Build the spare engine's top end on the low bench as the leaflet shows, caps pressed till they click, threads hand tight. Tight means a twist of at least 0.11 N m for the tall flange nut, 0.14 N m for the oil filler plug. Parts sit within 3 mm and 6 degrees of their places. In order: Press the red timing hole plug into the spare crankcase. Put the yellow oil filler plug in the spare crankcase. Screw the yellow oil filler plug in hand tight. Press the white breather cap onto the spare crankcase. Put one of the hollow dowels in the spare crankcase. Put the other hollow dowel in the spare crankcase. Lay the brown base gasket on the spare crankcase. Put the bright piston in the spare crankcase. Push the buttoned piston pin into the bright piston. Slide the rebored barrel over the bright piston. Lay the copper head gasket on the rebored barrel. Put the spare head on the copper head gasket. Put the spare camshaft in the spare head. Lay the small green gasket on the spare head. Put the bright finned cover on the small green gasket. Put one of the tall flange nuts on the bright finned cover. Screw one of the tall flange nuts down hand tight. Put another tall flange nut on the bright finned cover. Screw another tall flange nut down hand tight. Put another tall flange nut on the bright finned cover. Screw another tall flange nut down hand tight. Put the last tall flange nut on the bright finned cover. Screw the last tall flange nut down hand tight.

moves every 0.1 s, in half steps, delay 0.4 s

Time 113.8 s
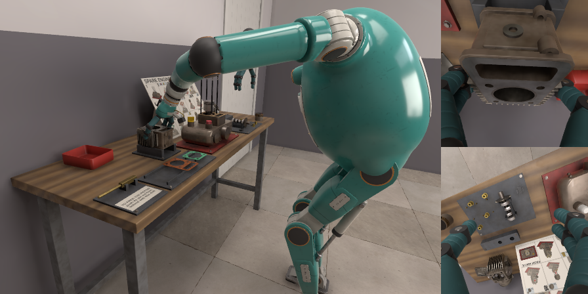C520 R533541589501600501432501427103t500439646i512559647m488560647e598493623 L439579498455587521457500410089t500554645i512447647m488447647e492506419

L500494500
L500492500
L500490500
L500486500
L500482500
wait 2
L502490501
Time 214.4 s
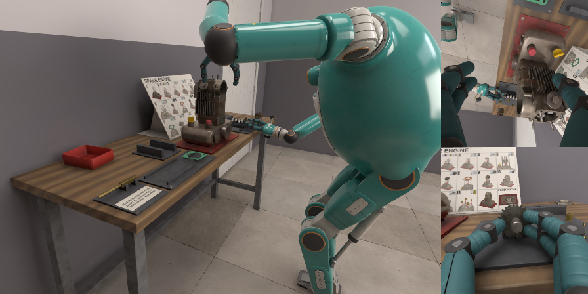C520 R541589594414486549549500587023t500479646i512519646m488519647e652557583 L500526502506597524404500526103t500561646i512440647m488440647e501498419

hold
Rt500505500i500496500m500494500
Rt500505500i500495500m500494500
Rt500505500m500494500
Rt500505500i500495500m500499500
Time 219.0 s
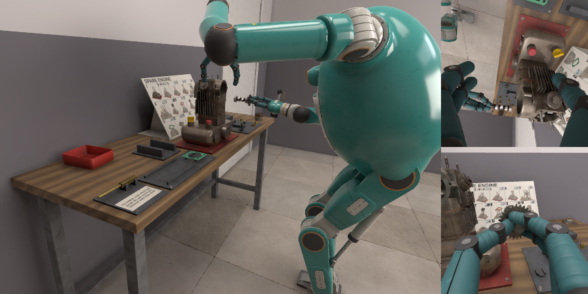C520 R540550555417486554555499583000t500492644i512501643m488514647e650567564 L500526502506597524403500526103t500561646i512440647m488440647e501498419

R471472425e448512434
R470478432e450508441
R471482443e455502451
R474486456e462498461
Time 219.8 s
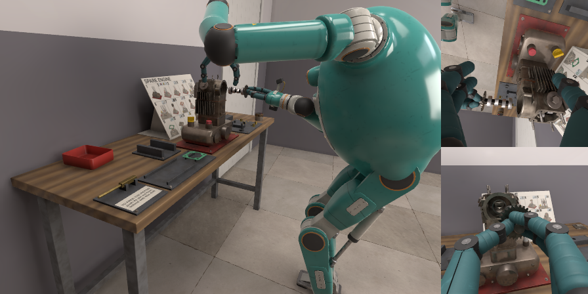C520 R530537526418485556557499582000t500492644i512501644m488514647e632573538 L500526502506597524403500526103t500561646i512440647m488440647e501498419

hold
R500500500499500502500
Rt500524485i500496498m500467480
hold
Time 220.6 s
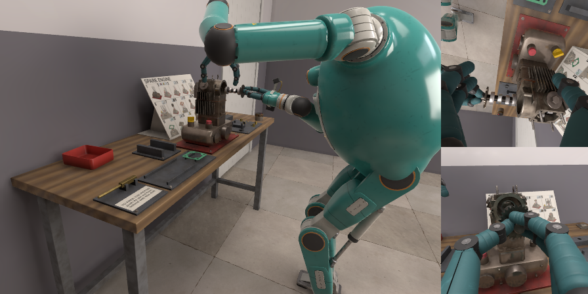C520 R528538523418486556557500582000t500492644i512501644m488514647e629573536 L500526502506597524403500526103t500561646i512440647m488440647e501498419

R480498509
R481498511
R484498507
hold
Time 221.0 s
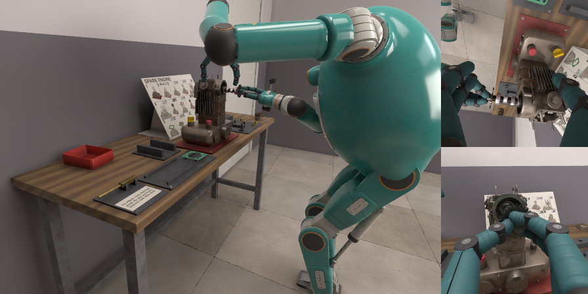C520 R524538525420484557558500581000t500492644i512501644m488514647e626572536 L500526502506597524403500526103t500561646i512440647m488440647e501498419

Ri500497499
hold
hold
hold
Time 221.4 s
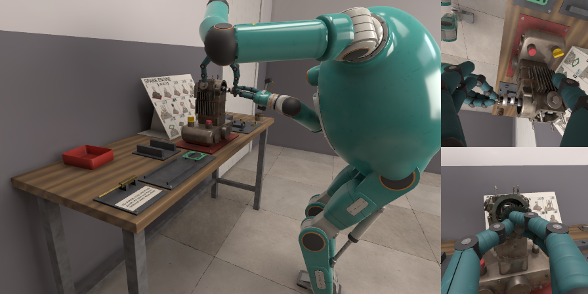C520 R520538527420484557558500581000t500492644i512501644m488514647e623572536 L500526502506597524403500526103t500561646i512440647m488440647e501498419

R500498500502500501500
R497498500
R495498503503500503500
R492498504
R492498504
R492498504
R492498504
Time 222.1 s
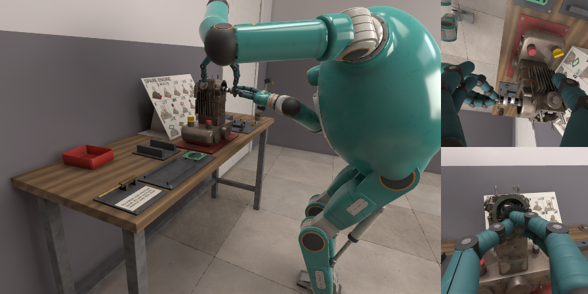C520 R520538527420484557558500581000t500492644i512502644m488514647e623572536 L500526502506597524403500526103t500561646i512440647m488440647e501498419

R492498504
R491498505e489498507
R489500507e488498508
R491500505e491498505
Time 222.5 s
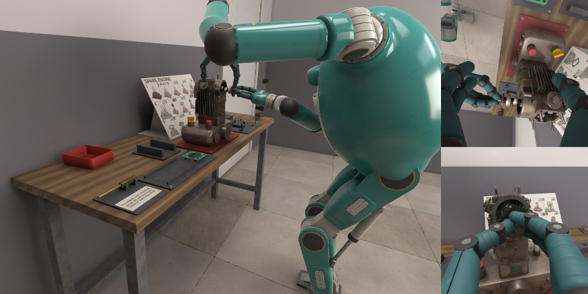C520 R518538528420483557558499581000t500493644i512502644m488514647e622572537 L500526502506597524403500526103t500561646i512440647m488440647e501498419

R493498502t500524486i500497499m500466479e493498502
hold
hold
hold
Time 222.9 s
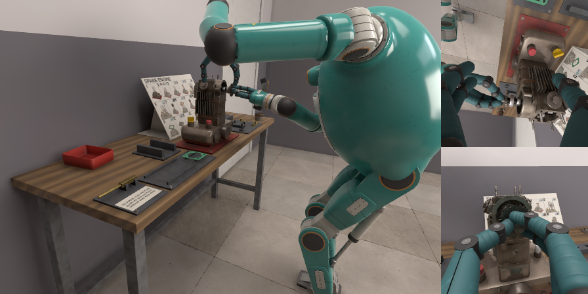C520 R516538529420483557558499581000t500493644i512502644m488514647e620571538 L500527502506597524403500526103t500561646i512440647m488440647e501498419

hold
hold
hold
R503500500
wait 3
R497498500
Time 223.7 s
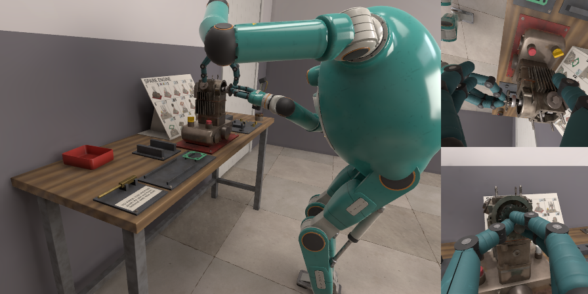C520 R515538529420483557558499581000t500492644i512502644m488514647e619571538 L500526502506597524403500526103t500561646i512440647m488440647e501498419

R493498502
R491498505
R491498505
R491500505
R489500504
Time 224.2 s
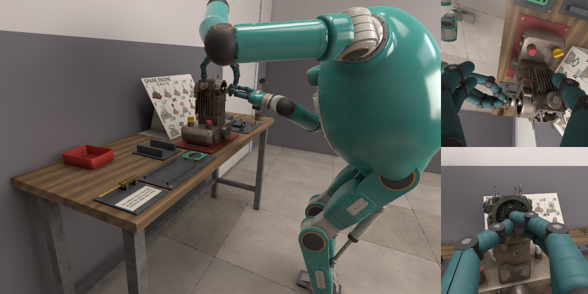C520 R515538529420483557558499581000t500492644i512502644m488514647e619571538 L500526502506597524403500526103t500561646i512440647m488440647e501498419

R488498506
R491498505i500498500m500465478
R491498505
R491498505
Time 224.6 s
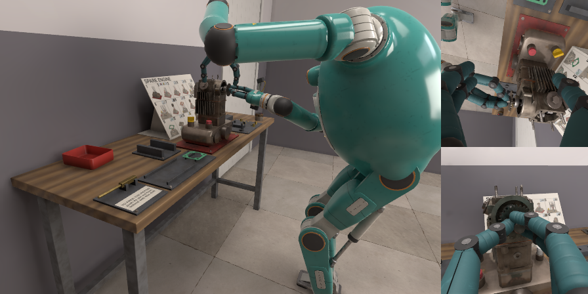C520 R513538530420483557558499582000t500492644i512502644m488514647e618571538 L500526502506597524403500526103t500561646i512440647m488440647e501498419

R489498504
R489500504t500523486i500496498m500466478
R491500505
R491498505
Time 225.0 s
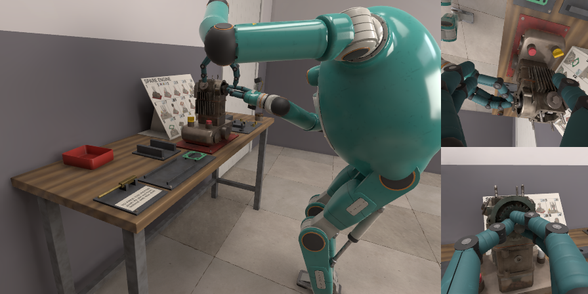C520 R511537531420483557558499581000t500492644i512502645m488514647e616570539 L500526502506597524403500526103t500561646i512440647m488440647e501498419

R491498505m500465477
R489498504
R489500504
R491500505m500466479
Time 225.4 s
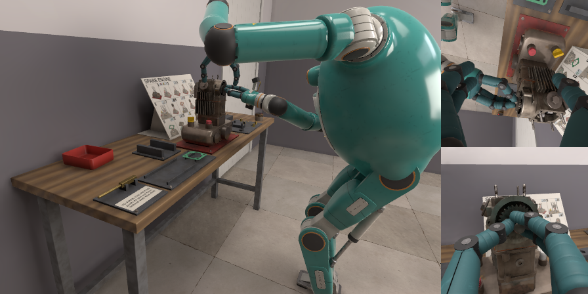C520 R508538532420483557558499582000t500492644i512502645m488514646e615570539 L500526502506597524403500526103t500561646i512440647m488440647e501498419

R491500505
R491498505
R491498505t500523487m500465478
R489498504
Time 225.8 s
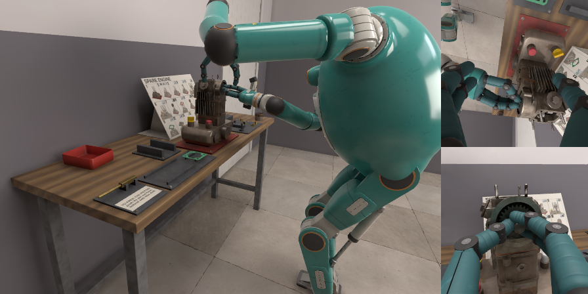C520 R506538533420483557558499582000t500492644i512502645m488514646e613570539 L500526502506597524403500526103t500561646i512440647m488440647e501498419

R492498504
R496500502
hold
hold
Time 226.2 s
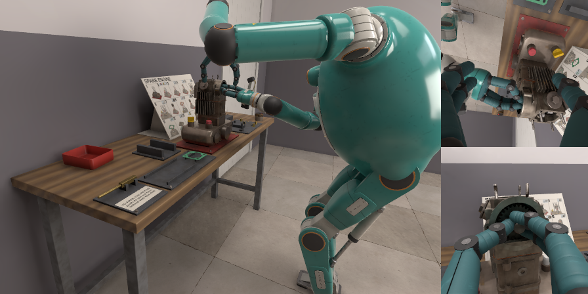C520 R504538534420483557558499582000t500492644i512502645m488514646e611569539 L500526502506597524403500526103t500561646i512440647m488440647e501498419

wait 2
R500498500495500503500
R500498500484500507500e495498493
R500496500476500511500
R500496500473500514500
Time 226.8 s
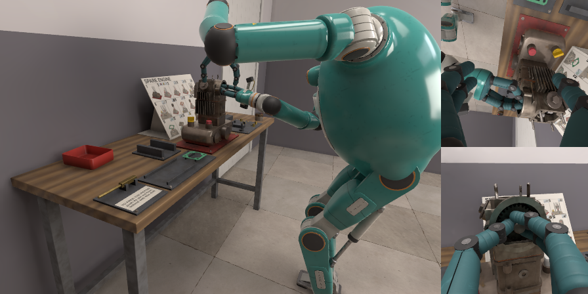C520 R504538534420483557558499582000t500492644i512502645m488514646e611569540 L500526502506597524403500526103t500561646i512440647m488440647e501498419

R499496502473502514500
R499496502473502514500
R499496502473500514500
R499496502472500513500m500466478
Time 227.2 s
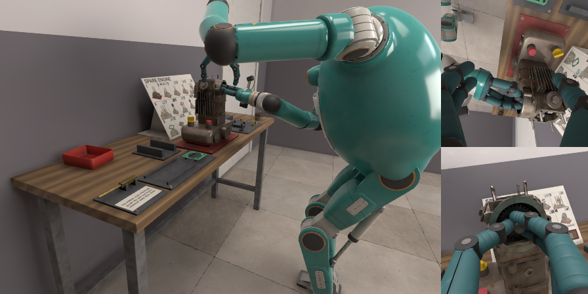C520 R504537534420486559557516581000t500492644i512502645m488514646e611569537 L500526502506597524403500526103t500561646i512440647m488440647e501498419

R499496502472500513500
R499496502473502514500e494498488
R499496502478502511500m500464477
hold
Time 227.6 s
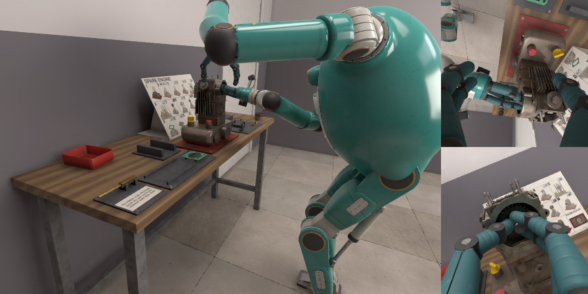C520 R504537535421490561555535576000t500492644i512502645m488514646e611569534 L500526502506597524403500526103t500561646i512440647m488440647e501498419

Rm500466478
R499498502500500500500
hold
Rm500465477
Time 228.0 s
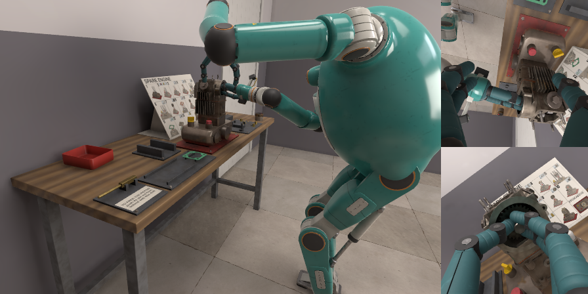C520 R504537535422495563551552568000t500493644i512502645m488514646e610569531 L500526502506597524404500526103t500561646i512440647m488440647e501498419

R500500500t500513494i500498499m500479490
Rt500501500i500499500m500498500
Rt500499500i500501500m500501500
R497500500501500498500t500497500i500503500m500502500
Rt500496500i500504500m500502499
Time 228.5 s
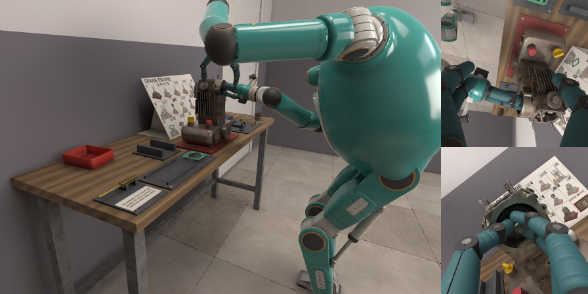C520 R504537535422495562551553568000t500493644i512502645m488514646e610569531 L500526502506597524404500526103t500561646i512440647m488440647e501498419

R497502500501500498500t500496500
Ri500503500
R498500499501500498500t500496501
R500500497t500495501
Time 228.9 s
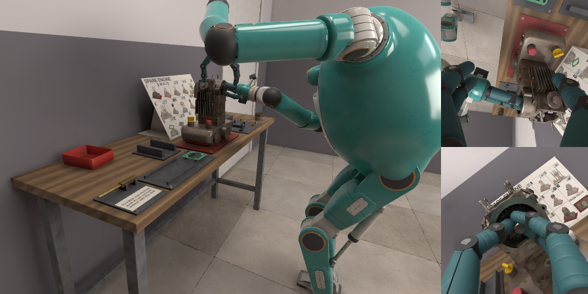C520 R504537535422495562551552568002t500492644i512504645m488518647e610569531 L500526502506597524404500526103t500561646i512440647m488440647e501498419

R503502497499500502500
R511500493496500502500t500495502
R521500486m500498500
R535500482t500499501i500499500m500496500
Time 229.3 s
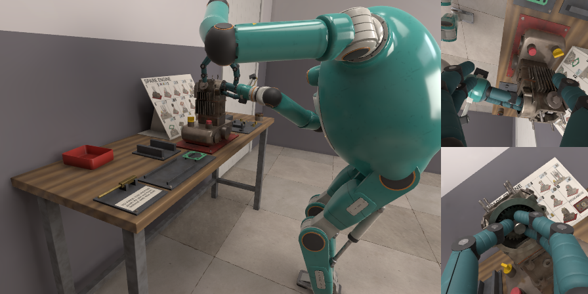C520 R504537535422495562552551569006t500490643i512508645m488519646e610569531 L500526502506597524403500526103t500561646i512440647m488440647e501498419

R549502478t500502499
R545502480t500501500i500506501
R524500489t500499500
Rt500498501i500507501
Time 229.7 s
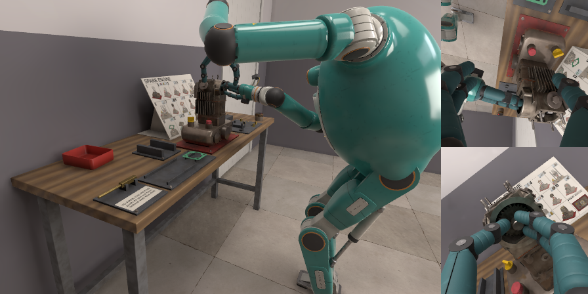C520 R507537533422496562551553568010t500486645i512508645m488518646e612569530 L500526502506597524403500526103t500561646i512440647m488440647e501498419

Rt500498501
Rt500498501
hold
Rt500496500i500504500m500503500 Lt500496500i500504500m500502500
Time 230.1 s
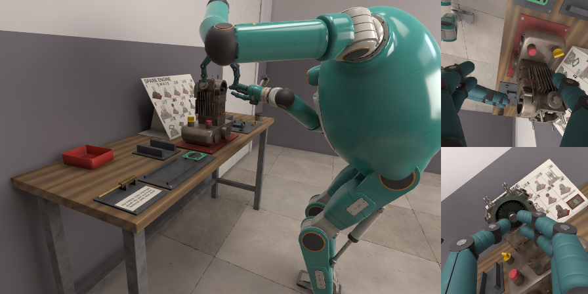C520 R515537530422496562551553568011t500486645i512513646m488515646e619571528 L500526502506597524403500526103t500561646i512440647m488440647e501498419

R504500498t500494500i500506500m500505500 Lt500488500i500512500m500511500
R511502499504498501500i500505500 Li500512500
R528506520530480504500e569514548 Li500512500m500511500
R542510544562458503500e631516596 Lt500496500i500505500m500511500
R548512552577448500500e632498645 Lt500497500i500505500m500504500
R542508547581450496500e596468683 Lt500495500i500505500m500504500
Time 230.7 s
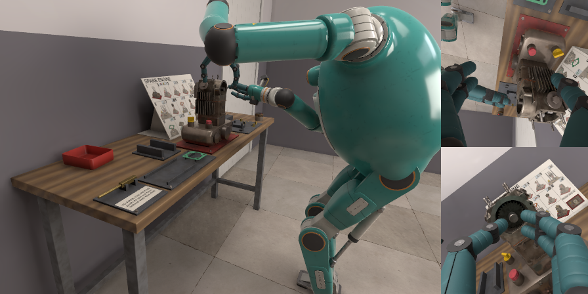C520 R515537530422495562551552568021t500480645i512519647m488518646e620571529 L500526502506597524403500526090t500554646i512447647m488446647e501498419

R530506545583454493500e564436701 Lt500503500i500502500
R526504544586456489500 Lt500503500i500501500m500501500
R523500544590456488500 Lt500497500i500502500m500502500
R520498542594456486500
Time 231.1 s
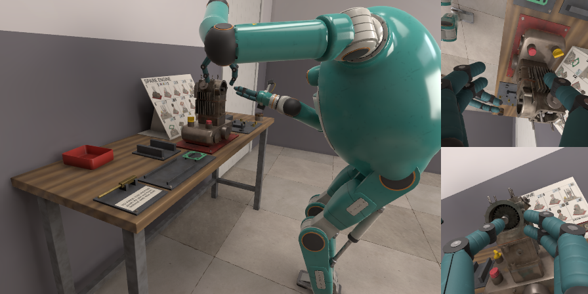C520 R522538536410476536531523592025t500478645i512520647m488520646e639572546 L500526502506597524404500526076t500548646i512454646m488456647e501498419

R516498541591458483500
R514498537585460481500e490342611 Lt500501500
R512498536584460478500e474324592 Lt500497500i500503500m500504500
R513496541591458476500e462308572 Lt500498500i500502500m500501500
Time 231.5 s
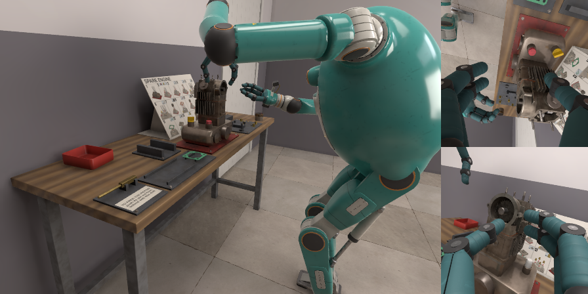C520 R528539544404475487498461592025t500478645i512520647m488520646e650554587 L500526502506597524403500526074t500549646i512457646m488457647e501498419

R514496550592460469500e464320545 Lt500494499i500504500m500503499
R513494554589464464500e464370520 Lt500499500i500499500m500499500
R509498569585470458500 Li500498500
R506498572576472453500 Lt500502500m500498500
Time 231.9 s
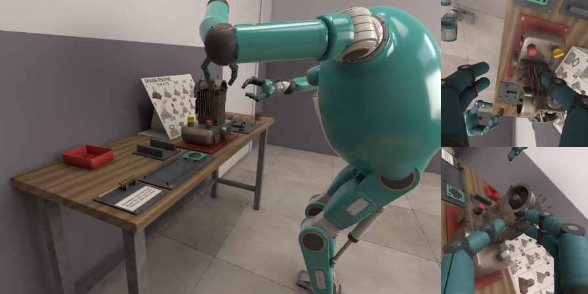C520 R532540551413509452467416544025t500478645i512520647m488520646e648520612 L500526502506597524404500526069t500545646i512459646m488459647e501498419

R502498574566478448500
R497500574559484442500
R488500575552490436500
R482502573545496431500e357496477
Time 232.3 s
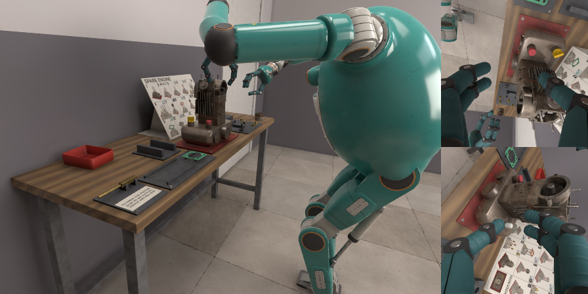C520 R535541563436562454443422475025t500478645i512520647m488520646e640491618 L500526502506597524403500526064t500541646i512460647m488460647e501498419

R482500560535502438500e370486470
R490500531519502464500
L501512496498494499500
R501502498 L501540483493478497500
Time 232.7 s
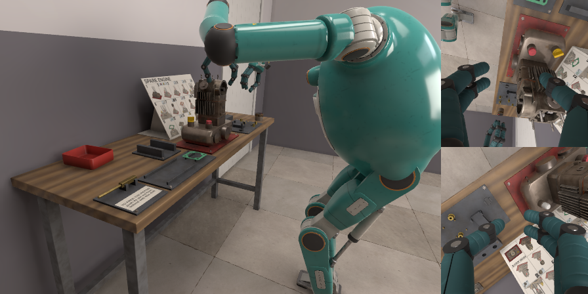C520 R535541581473595484426468441025t500478645i512520647m488520646e620490618 L500526502506597524403500526066t500542646i512459646m488459647e501498419

L498576468487462494500
L497602456485448493500
R498502499 L496612453482442493500
L498614452481440495500
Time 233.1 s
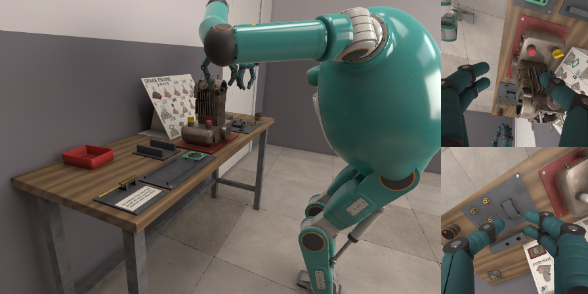C520 R533541589500600500421500438025t500478645i512520647m488520646e604488614 L500527502506597524403500525066t500542646i512459646m488459647e501499419

L498616452483440496500
L496616451484440500500
L496606453486444501500
L497590462487452503500
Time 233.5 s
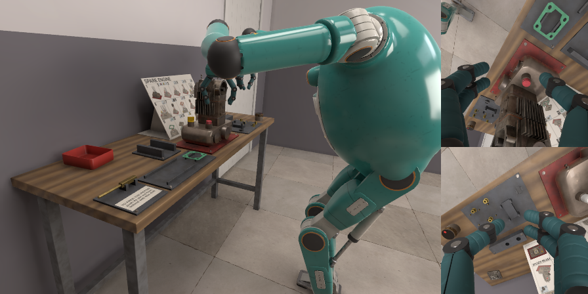C520 R533541589500600500421500438025t500478645i512520647m488520646e603488614 L499550492504599513401506484066t500542646i512459646m488459647e505509411

L499566473490466502500
L500534487494482501500
hold
hold
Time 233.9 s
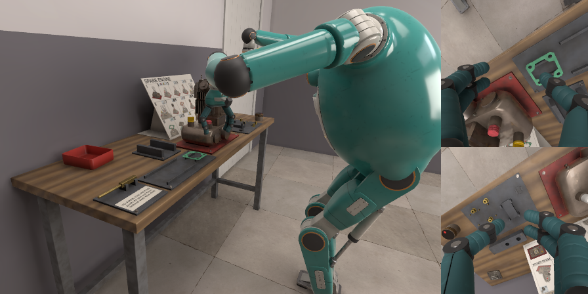C520 R533541589500600500421500438025t500478645i512520647m488520646e603488614 L499571483501600504415503448066t500542646i512459646m488459647e508516406

hold
hold
hold
L499498502
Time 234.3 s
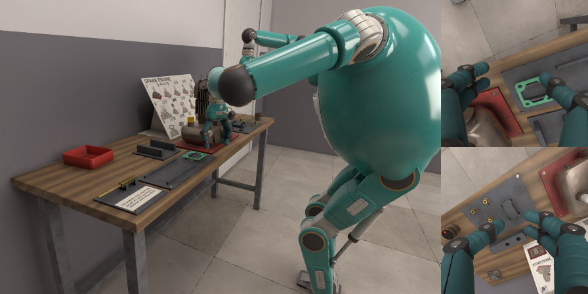C520 R533541589500600500421500438025t500478645i512520647m488520646e603488614 L499580479500600499424499435066t500542646i512459646m488459647e510520406

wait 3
B501499501
B504496505
B508490512
B514484520
B519479527
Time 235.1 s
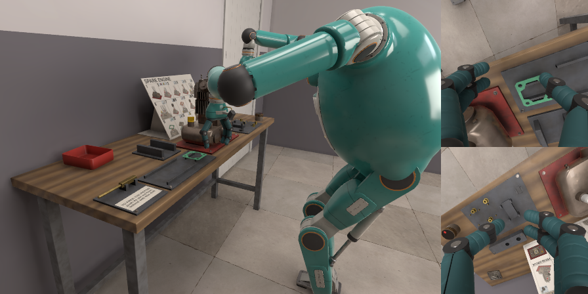C520 R533541589500600500421500438025t500478645i512520647m488520646e603488614 L498580479500600499424499435066t500542646i512459646m488459647e510520406

L499502504 B524475532
B527471537
B530469541
B532466544
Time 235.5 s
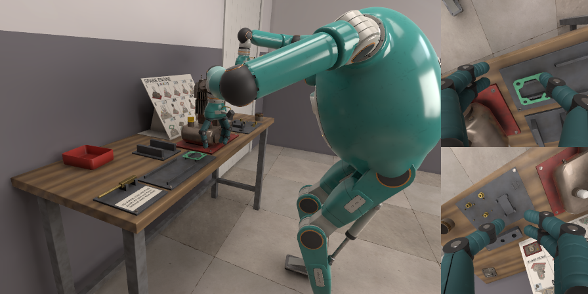C520 R527541591500600500424500435025t500478645i512520647m488520646e597488618 L497580480500600499427499431066t500542646i512459646m488459647e511520407

B533465545
B534465545
B533466544
B531467543
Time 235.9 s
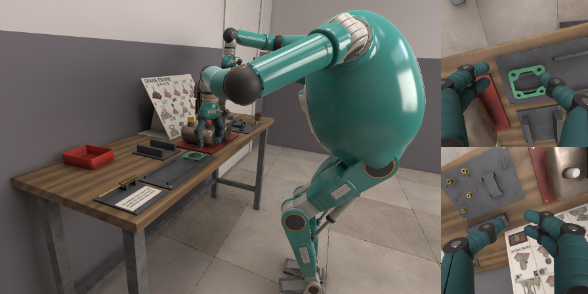C520 R508541596500600500432500427025t500478645i512520647m488520646e577488630 L491580482500600499436499424066t500542646i512459646m488459647e513520411

B528470539
B525474535
B521478530
B517482523
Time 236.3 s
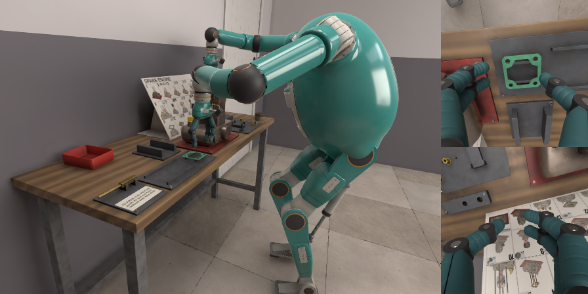C520 R483541600501600500444500417025t500478645i512520647m488520646e543488644 L484580484500600499448499415066t500542646i512459646m488459647e517520418

R501498498502500501500 B512487516
B506493509
hold
hold
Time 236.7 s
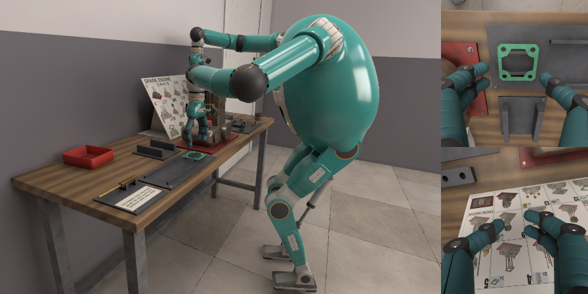C520 R468541599501600500451500413025t500478645i512520647m488520646e523488649 L479580485500600499456499410066t500543646i512459646m488459647e518520421

hold
hold
hold
R500500500 L501522498
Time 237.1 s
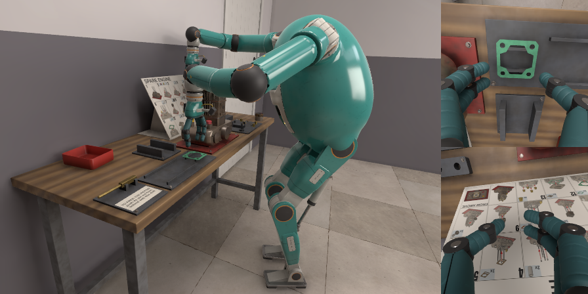C520 R466541599500600501453501412025t500478645i512520647m488520646e520488650 L479580484500600499457499410066t500542646i512459646m488459647e518520422

L502542494
L502544494
L503534497
L501528498
